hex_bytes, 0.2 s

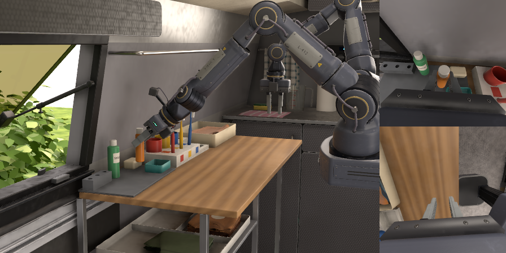R 329 257 1983, 0 100 0, 94 0 -35, 30. L -156 302 1568, -71 64 28, 35 -1 93, 26. Base. Camera 1239, 0 16 99, 100 0 0

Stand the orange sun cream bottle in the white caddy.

800800800800800800B9476E8436F9800800800CC1800800800
